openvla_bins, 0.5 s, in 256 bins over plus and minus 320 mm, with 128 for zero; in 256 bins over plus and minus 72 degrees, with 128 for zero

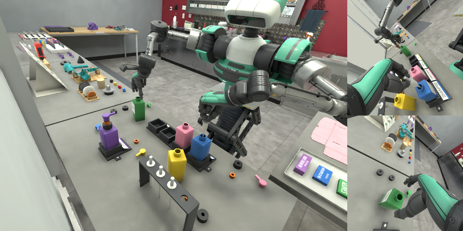R -189 -119 907, -6 84 54, -48 -49 72, 82, tips 15 -2 124, 24 95 126, 6 96 125, -10 41 66, -21 39 59. L 123 7 622, -20 76 62, 65 57 -49, 0, tips 15 -39 124, 23 -58 125, 6 -50 124, -10 -42 58, -21 -41 53. Base. Camera 561, 8 -84 -53

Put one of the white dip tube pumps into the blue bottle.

128 128 128 128 128 128 219 128 128 128 128 128 128 128 128 128 128 128 128 128 128 128 127 144 137 128 128 128 0 128 128 128 128 128 128 128 128 128 128 128 128 128 128 128 128 128 128
